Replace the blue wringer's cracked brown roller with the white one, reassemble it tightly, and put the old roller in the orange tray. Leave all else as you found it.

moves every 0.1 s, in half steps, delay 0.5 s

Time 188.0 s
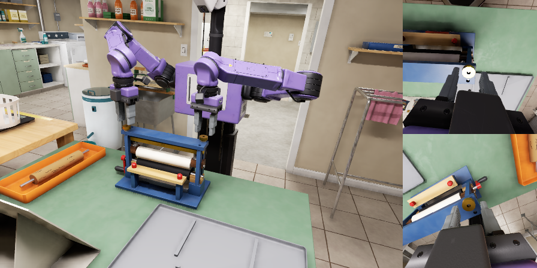C524 R442583460500600500419500558043e417515538 L514583445500600499590499455043e596541456

R483472597e449548579 L553478536
R486480579e452552559 L529490521
R487488559e466544539
R493494533e481526519
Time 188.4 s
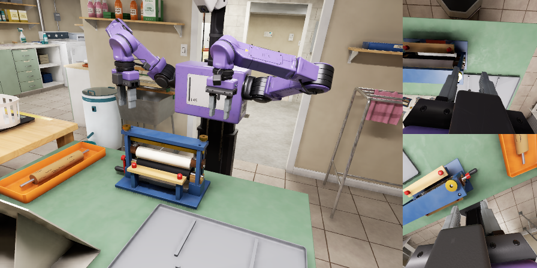C524 R440573474500600499419501558043e413512552 L527571454500600499590500455043e607535462

hold
hold
hold
hold
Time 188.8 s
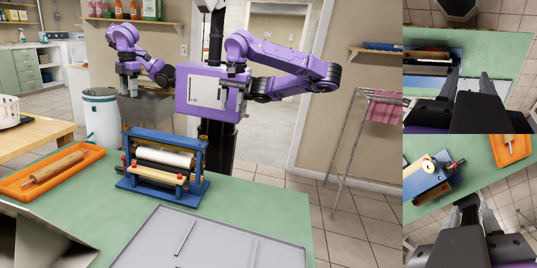C524 R437568491501600499419501558043e405519567 L536567461499600499590500455043e617535468

hold
hold
hold
hold
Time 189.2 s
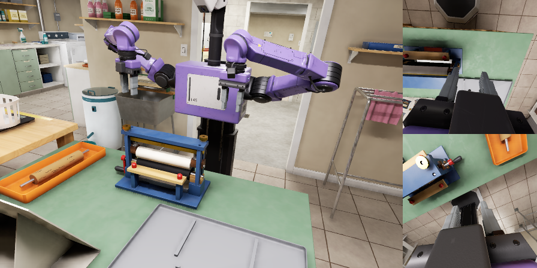C524 R437567494500600500419500558043e402522570 L536567461500600500590500455043e617535468

hold
hold
hold
hold
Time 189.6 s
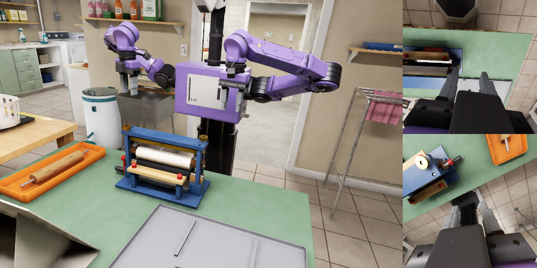C524 R437567494500600500419500558043e402522570 L536567461500600500590500455043e617535468

hold
hold
hold
hold
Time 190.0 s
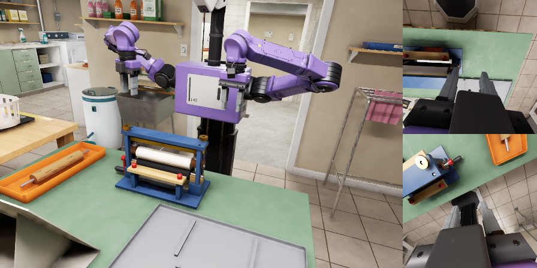C524 R437567494500600500419500558043e402522570 L536567461500600500590500455043e617535468

hold
hold
hold
hold
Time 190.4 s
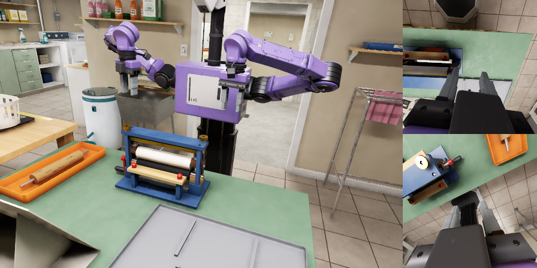C524 R437567494500600500419500558043e402522570 L536567461500600500590500455043e617535468

done
